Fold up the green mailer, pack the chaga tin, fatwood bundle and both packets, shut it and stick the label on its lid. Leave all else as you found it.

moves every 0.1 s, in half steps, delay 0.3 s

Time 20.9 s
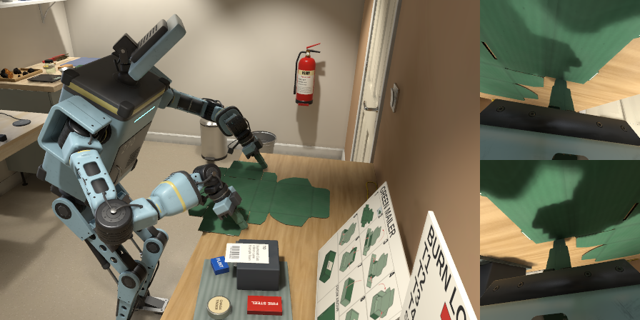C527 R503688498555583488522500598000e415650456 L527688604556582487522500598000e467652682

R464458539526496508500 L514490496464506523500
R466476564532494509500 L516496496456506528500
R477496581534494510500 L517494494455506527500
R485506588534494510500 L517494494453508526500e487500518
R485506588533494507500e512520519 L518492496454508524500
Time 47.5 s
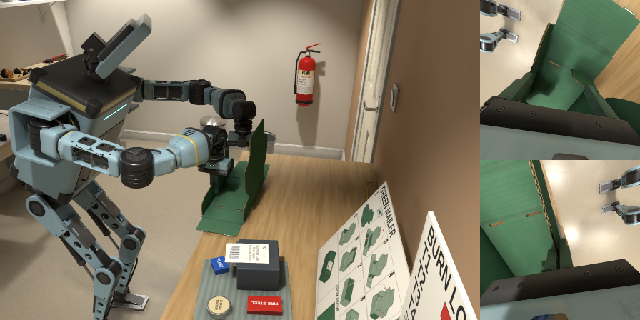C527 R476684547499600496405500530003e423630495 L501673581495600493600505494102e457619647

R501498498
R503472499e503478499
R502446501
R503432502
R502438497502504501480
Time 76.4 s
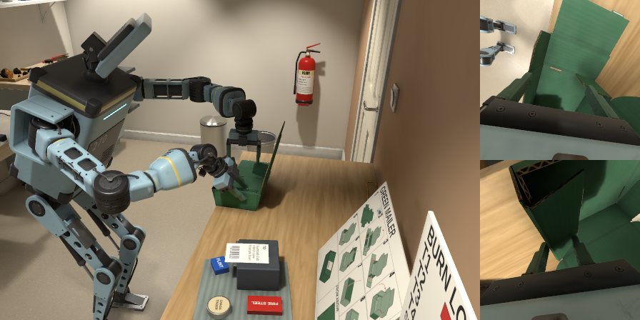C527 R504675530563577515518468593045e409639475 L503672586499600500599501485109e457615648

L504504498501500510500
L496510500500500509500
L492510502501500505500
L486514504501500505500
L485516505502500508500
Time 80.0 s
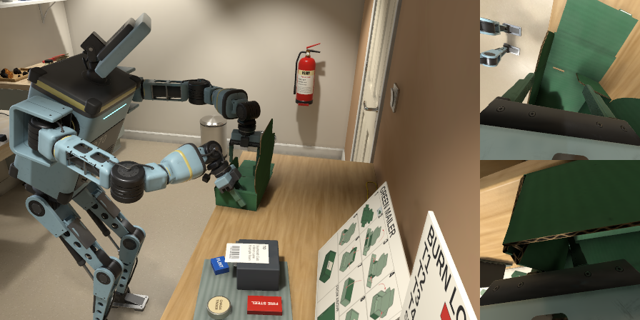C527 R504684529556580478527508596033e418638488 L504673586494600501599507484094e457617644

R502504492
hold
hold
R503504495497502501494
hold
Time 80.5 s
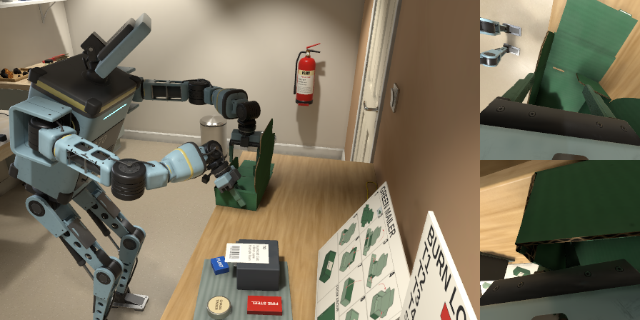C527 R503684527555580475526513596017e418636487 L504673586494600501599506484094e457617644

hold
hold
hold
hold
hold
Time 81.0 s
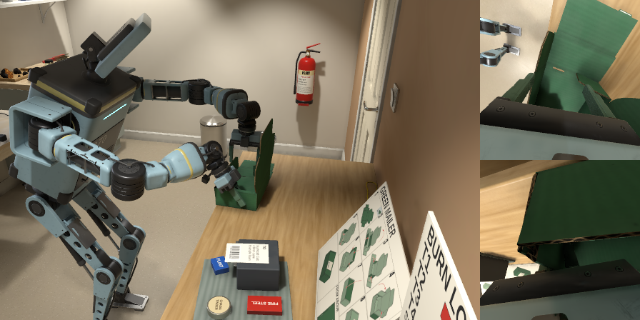C527 R503684527555580475526512596015e418636487 L504673586494600501599507484094e457617644

hold
hold
hold
hold
hold
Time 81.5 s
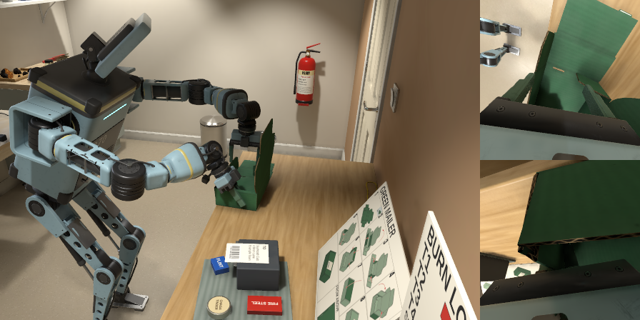C527 R503684527555580474526513596014e418636487 L504673586494600501599507484094e457617644

L506520501500500500497
L509520500
hold
hold
hold
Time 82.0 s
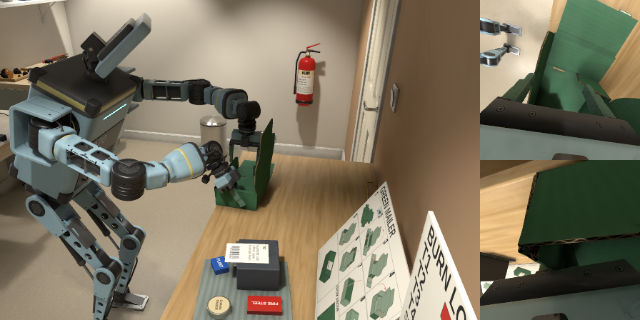C527 R503684526555580474526513596014e418636487 L504673586493600501599507484092e457617643

hold
hold
L506520501501500498497
L509520500
hold
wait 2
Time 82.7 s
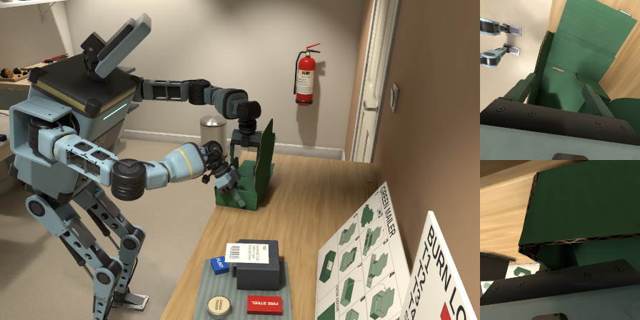C527 R503684526555580474526513596014e418636487 L504673586493600501599507484090e457617643

hold
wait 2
L506518501498500499495
L508518502
hold
L508518502
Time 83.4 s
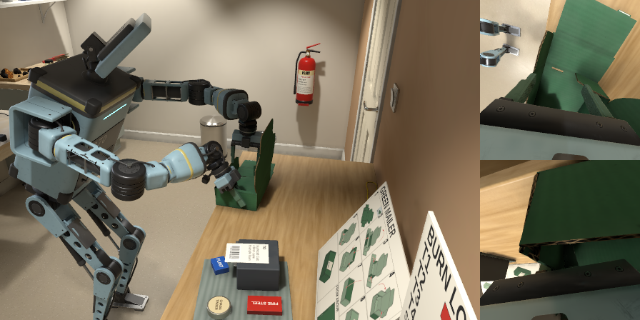C527 R503684526555580474526513596014e418636487 L505673586494600502599506484089e457617642

hold
L506518501
hold
hold
L501502505501504498507e501492510
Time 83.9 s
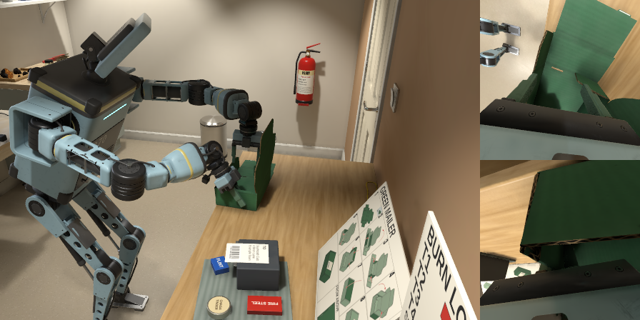C527 R503684526555580474527513596014e418636487 L505673586494600501599506484085e457617642

L499490506499508497525e502486517
L497490505499506495500
L495490501
L495496501499500497500
L500502500500500496500
L501510498499500490500
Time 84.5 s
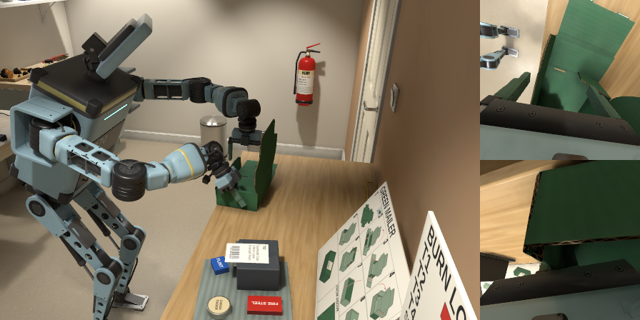C527 R504685526555580474526513596014e418636487 L505671587496600501598504480110e457615645

L500518500496500486500
L502518501497500489500
L502514501499500495500
hold
hold
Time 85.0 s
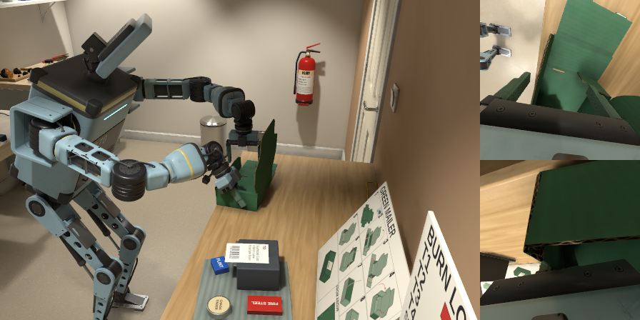C527 R504685526555580474526513596014e418636487 L504674587504600499598496480110e457616650

L500502500
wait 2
L503498499499502497500
L504492500500504496500
L510494499499504497500
L514500496500502500500
L509506496501500503500
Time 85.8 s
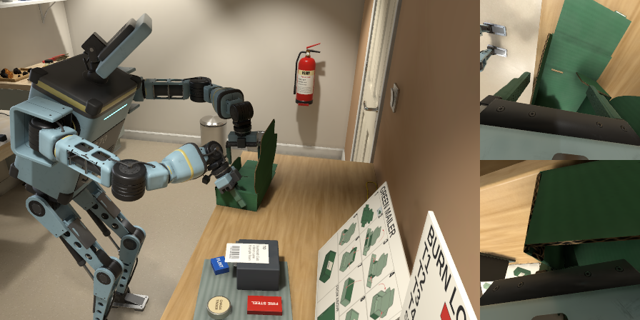C527 R504685526555580474526513596014e418636487 L505674587507600499598493479110e457616651

R500502500497500501505 L504508498500500504500
L500508500500500504500
L499508502502500504500
R501502498
L500508500501500503494
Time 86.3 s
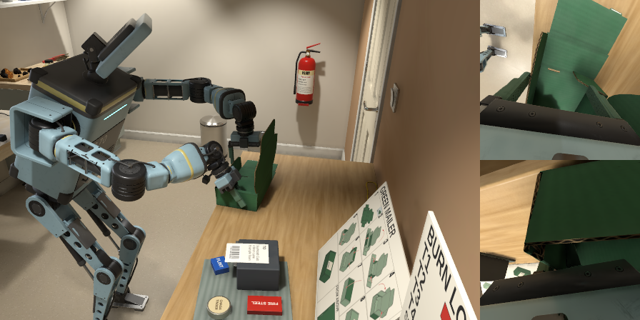C527 R503684526555580474526513596019e418636487 L507674586506600498597494478110e457617649

L503508499
L505506499
R501502498 L504506500
hold
L502506501
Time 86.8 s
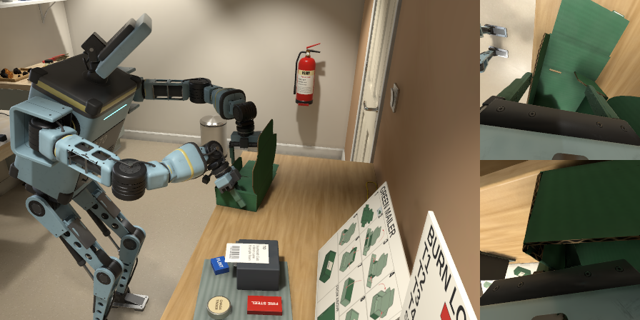C527 R503684526554580473526514595019e418636488 L507674586505600499597495478104e457617648

hold
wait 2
R500502500498500499492 L501504503500502500500
R500504500 L502504504500506500500
R501514503
R502524501 L500502500500502500496
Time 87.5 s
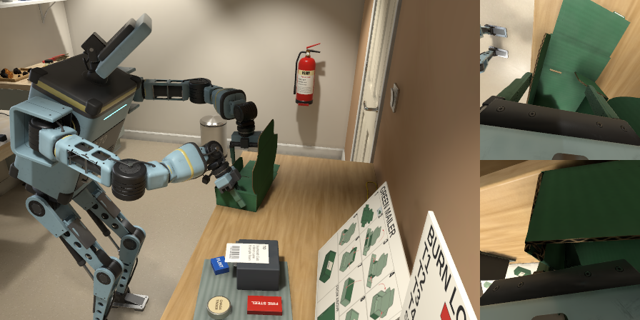C527 R503684526554579473527514595019e418636488 L508674586505600499597495477104e457617647

R502534501 L503504499
R502542501 L507502499
R502542501 L508502498
R502540501497498501507
hold
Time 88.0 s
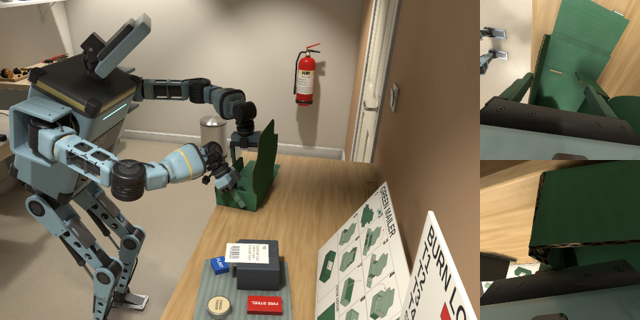C527 R503685526555580474527513595015e418636487 L507675586506600499597494475100e457617648

hold
R504536500496498495500
hold
hold
hold
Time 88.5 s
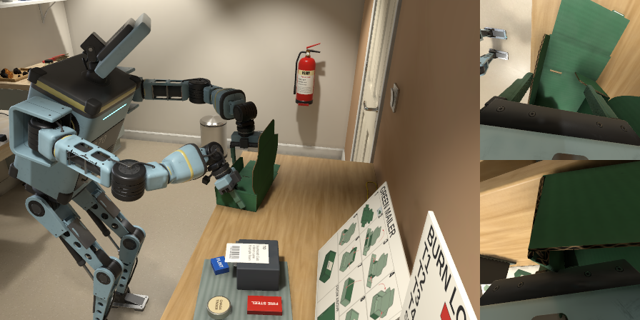C527 R503686526553581474527513595014e418637488 L508675586506600499597494474100e457617648

hold
hold
hold
hold
hold
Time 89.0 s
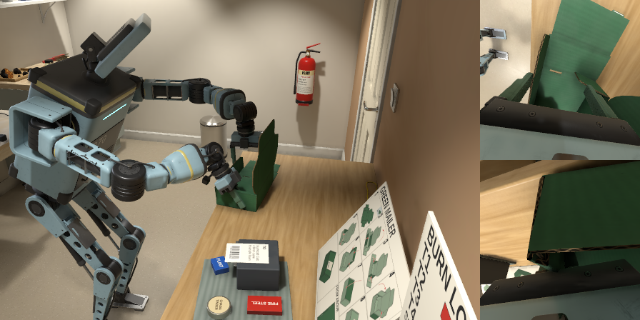C527 R503686526553581474527513595014e418637488 L508675586506600499596494474100e457617648

hold
hold
hold
hold
hold
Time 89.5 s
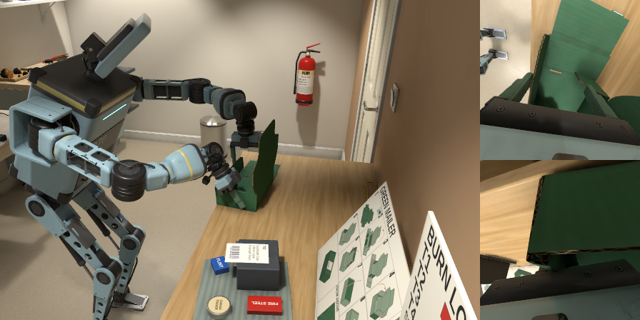C527 R503686526553581474527513595015e418637488 L508675586506600499596494474100e457617648

R504524500
R503514499
R504502500
R504494500 L504502500500498500506
R504492500 L497496501498500496500
R502496501 L490492501498502492505
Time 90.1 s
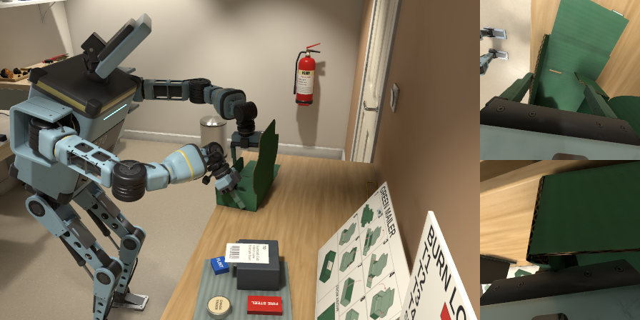C527 R503686526553581474528513595014e418637488 L508675586506600499597494475099e457617648

L492492502
L497498501499500497500
L505502496
L509506496
L506508497500500504500
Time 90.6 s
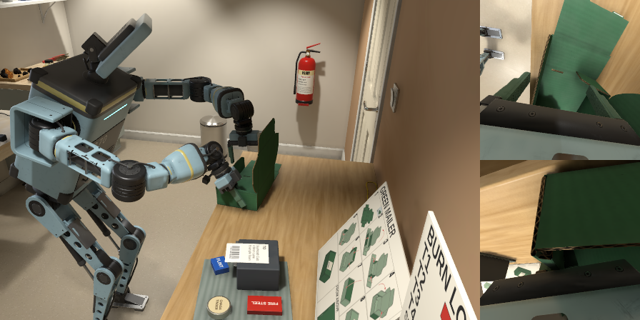C527 R503685526555579474527513595014e418637487 L507673587510599498596490474110e457616651

L503510499502500508500
L495514501504500509500
L491518504504500509500
L493516505
L494514503501500505500
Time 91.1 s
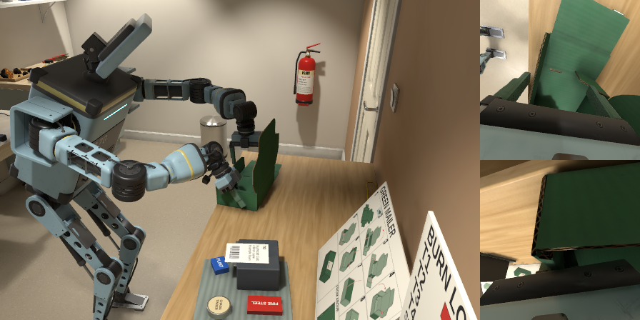C527 R503685526554580474527513595014e418637487 L508674586507600498596493475110e457617648

hold
L494514503
hold
hold
R503500499
R503498499
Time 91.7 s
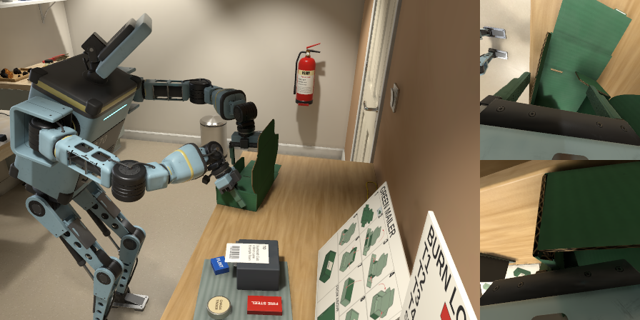C527 R503685526554580474526513596013e418637487 L508675586506600498596494474110e457617648

hold
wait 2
R504500498507510495510
R505500499518518492509
hold
R503500499504504498500
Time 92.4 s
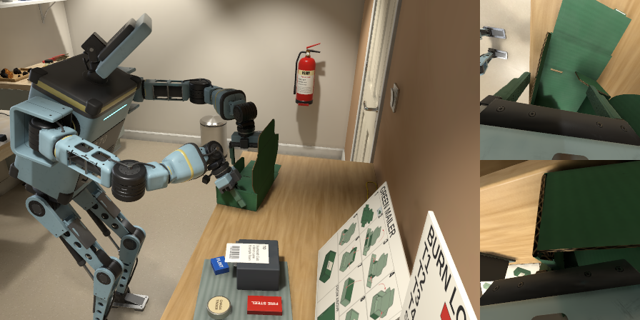C527 R503684526554580474527512595013e418637487 L508675586506600498596494475110e457617648

R502500501
hold
R500502500
hold
R500502500500500500478 L495510504
R500506500503500499500e498496496 L495496504e499490493
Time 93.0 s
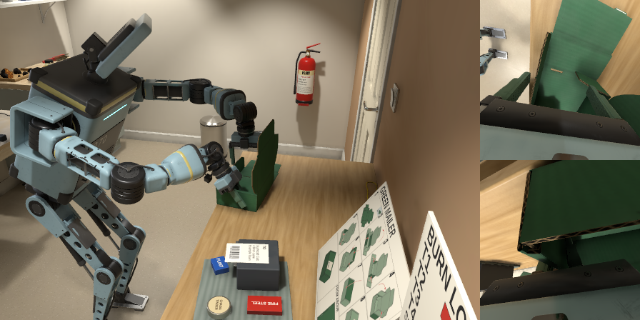C527 R504685526555580477535503594022e417638487 L508675586506600498596494474110e457617648

R502512501505500499500 L498476503
R500510500505500499500 L502460501
L499460502501496503460
L485476510497474505460
R497510501 L470494520493452505460
R489510503499494502500 L463504525490442506460e497502563
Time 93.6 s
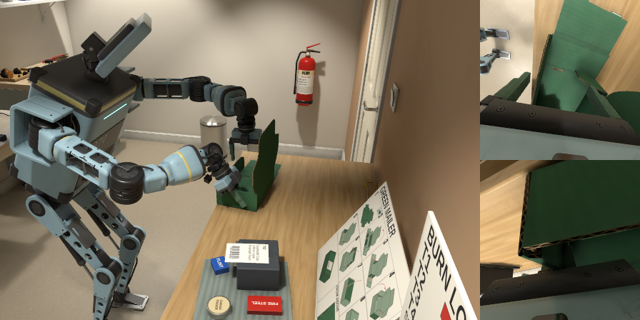C527 R504685526556580479535500594009e417638486 L508670586504600499597496475110e457614647

R477510508500490500500 L461502524490440506460e495500562
R470510508500488500500 L459502523492440507460e492502558
R470510508500488500500 L459504523492440507460
R472510509500488500500 L464502523490440506461
R473510507500488500500 L463504525490440506500
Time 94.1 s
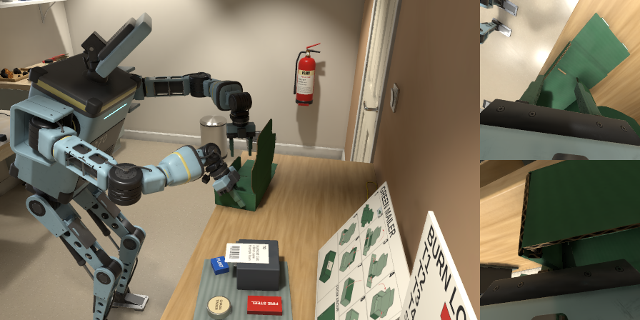C527 R502685527557580481531500595009e415638484 L500667591502600493599499517053e456613660

R484510504 L461504524492440507500
L461504524491440508500e484500548
R497510501 L464504523491442508500
L466502524492442507500
L463502525490440506500
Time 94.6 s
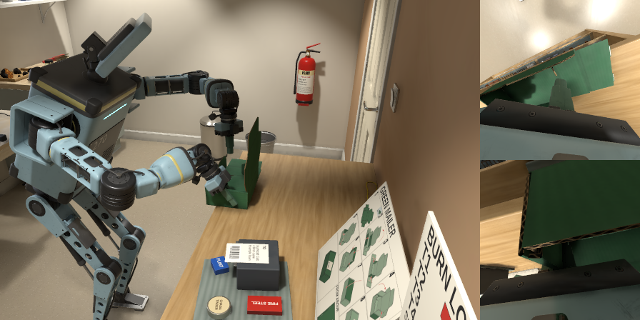C527 R496685529558580487522500598009e412639479 L489668598504599486573506568000e453615675

L466504524491444504500
L480504514495466504500
L494502503
hold
L500500500500500500500
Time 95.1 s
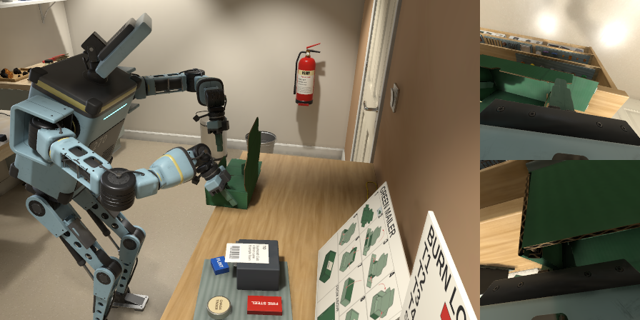C527 R496685529558580487522500598009e412639479 L479669604510598481526516595000e447616688

hold
hold
R497510501500498500510 L501500498
R497510501500498500508
hold
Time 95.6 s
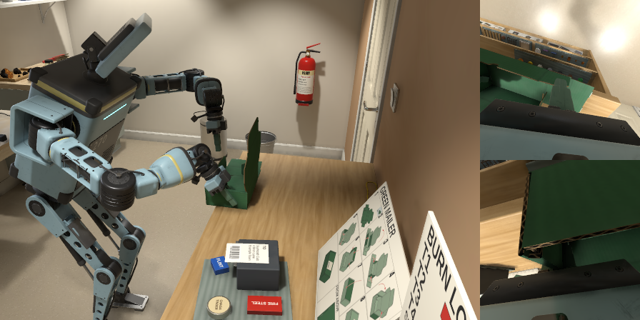C527 R496685529558580487522500598009e412639479 L478669605510598480521517596000e447616689

hold
R501506498
hold
R500506500500500500483 L500504500
R500506500 L503526499
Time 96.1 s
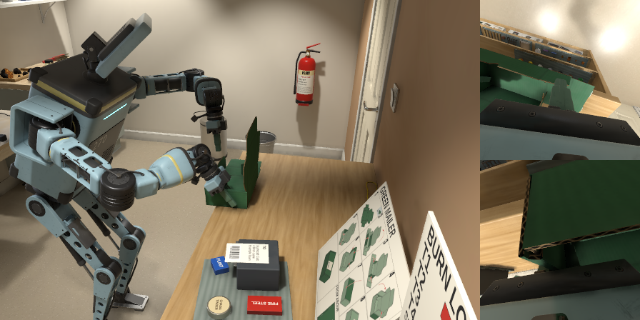C527 R495685529558580487521500598017e412639479 L478669605510598480521517596000e447616689

L507548499
R500506500499500497500 L507556499e501516498
L509552500
L519536499502500501500
L527522497501502503500
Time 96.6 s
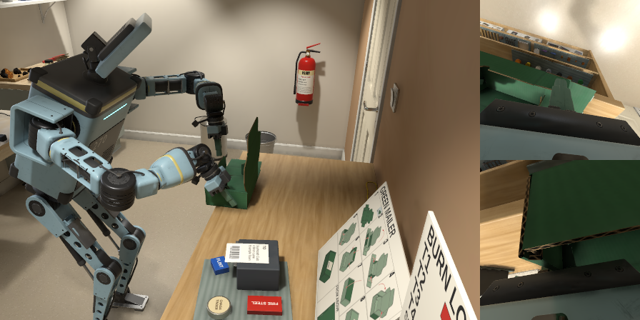C527 R495686529558581487522500598009e412639479 L479676605510598480521517596000e447619688

L531510494500502504500
L532502493501500505500
L535498488502500508500
L537498480502502508500
L533498470501502507500
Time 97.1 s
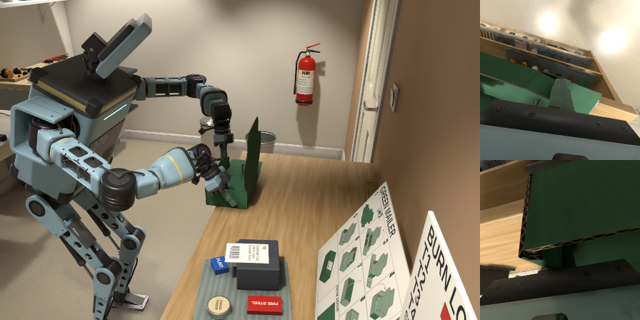C527 R495686529558581486522500597009e412639479 L485683604507598481522517596000e448622685

L528498463502502508500
L519498458502502508500
L512498454501500505500
L504500456501500503500
L497500461
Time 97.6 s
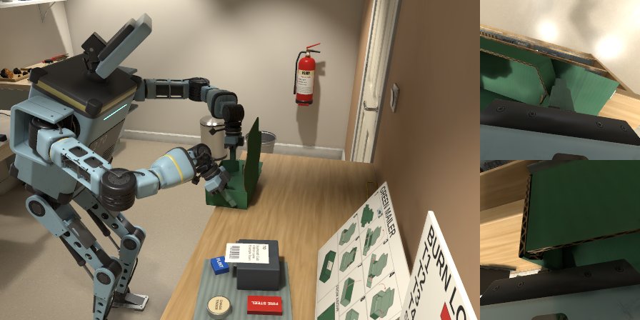C527 R495686529557581486523501597009e412639479 L493682597498599483522517596000e453623673

L490500465e506494473
L483502465
L477502468
L471504474
L470502480
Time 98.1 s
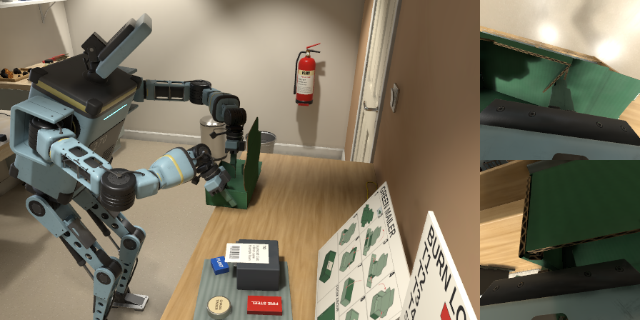C527 R495686529558581487522500598009e412639479 L492682586496599484522517596000e456623662

L471502486
L500500500
L532492513
L538458515493498496500
L527424513486496492500e496466535
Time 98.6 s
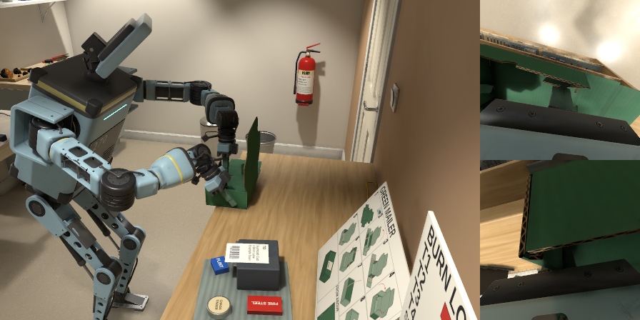C527 R495685529558580487521500598009e412639479 L485683580496599483522517596000e456623660

L516418528484496491500e491464552
L508434546485496489500
L503464568485494489500
L494494584484494491500
L491510589484494491500
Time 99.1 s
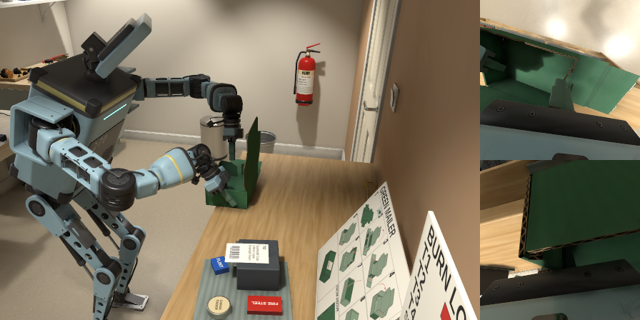C527 R495685529558580487522500598009e412639479 L493668586503597474520525595000e455617667

L491518589485496489500e443516601
L496534580485496489500e440518590
L498550572484494491500e440522576
L501562567484494491500
L504566562485496489500
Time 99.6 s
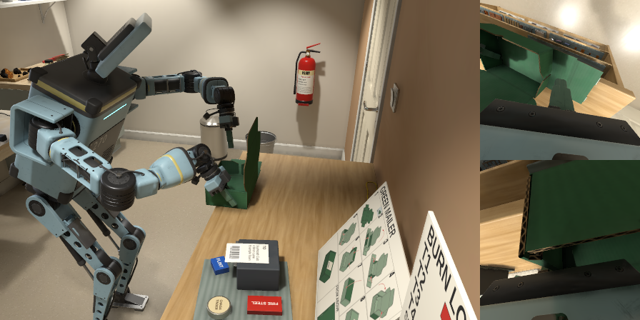C527 R495685529558580487522501598009e412639479 L491668609514591461519537591000e443620694

L505568560485496489500
L505564556485494489500
L504540534
L500514512
hold
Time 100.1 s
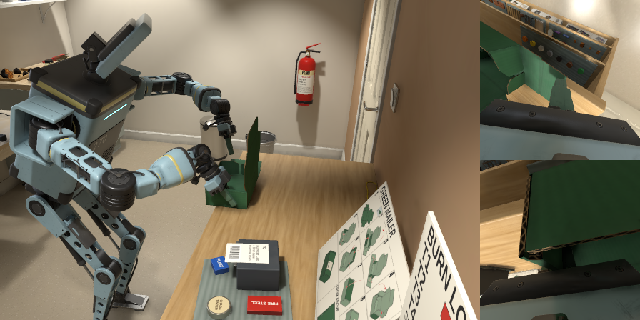C527 R495686529558581487522500598009e412639479 L491685627524582449519548586000e428626711

L501500498500500500500
R500506500501500498515
R500502500
R500500500
hold
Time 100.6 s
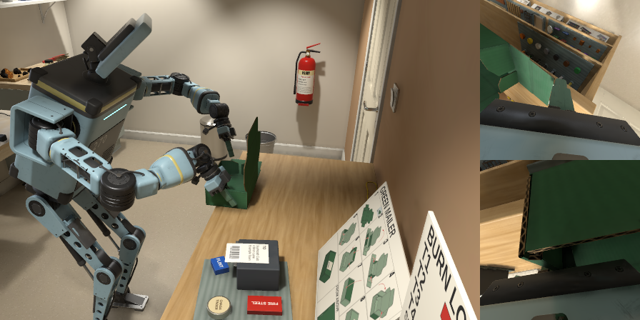C527 R495686529558581487522500598009e412639479 L491689630526580447519550585000e424628714

R500500500
hold
hold
R506508497490500501497
R510514494482500504500
R509520496485500503500
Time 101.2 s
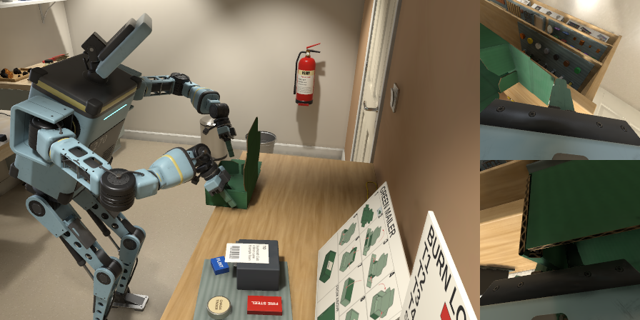C527 R495685529558580487522500598024e412639479 L491689630526581447519550585000e424628714

R506524497488500500500
R505530496490500501500
R506534497492502502500
R506532497494502499500
Re501506505
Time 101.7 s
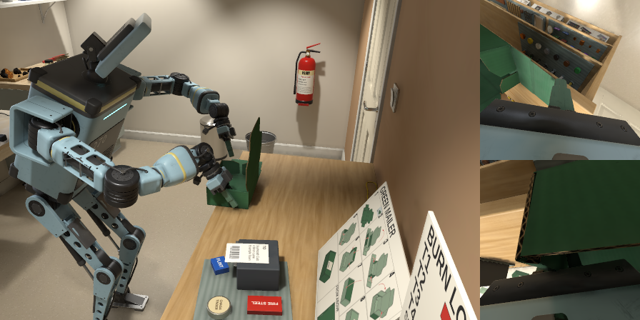C527 R496686528556580479521510597021e414638482 L491688630526580447519550585000e424628714

hold
hold
R511512501508502493497 L505526499
R511498504517500491479 L508552498
R511496501515500490500 L508560498500498500500
